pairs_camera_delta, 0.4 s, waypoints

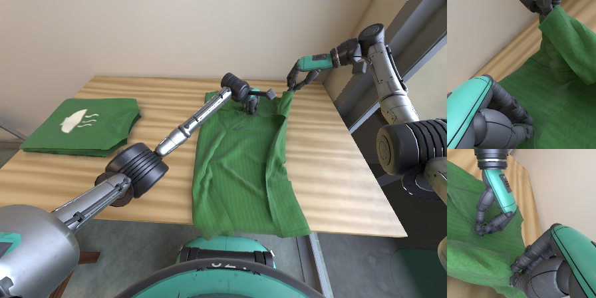R 262 -232 567, -20 44 87, -92 -38 -1, 0, tips 15 38 125, 22 51 126, 4 49 126, -12 47 122, -28 49 110. L 127 -161 628, 19 51 84, -44 81 -40, 0, tips 14 -39 125, 21 -50 126, 3 -49 126, -13 -48 122, -28 -50 109. Base. Head 3 46. Camera 1249, -1 -57 -82

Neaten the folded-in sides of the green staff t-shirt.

R: thumb thumb_x=+6 thumb_y=+45 thumb_z=-26 index index_x=-4 index_y=-27 index_z=-14 middle middle_x=+1 middle_y=-13 middle_z=-8 ring ring_x=+0 ring_y=+0 ring_z=+0 little little_x=+0 little_y=+0 little_z=+0 | L: position x=+0 y=+0 z=+0 grip=+30 thumb thumb_x=+1 thumb_y=+16 thumb_z=-1 index index_x=+0 index_y=-19 index_z=-1 middle middle_x=+0 middle_y=-19 middle_z=-1 ring ring_x=+0 ring_y=-20 ring_z=+0 little little_x=-1 little_y=-18 little_z=+0 | base forward=+0 left=+0 turn_left=+0.0
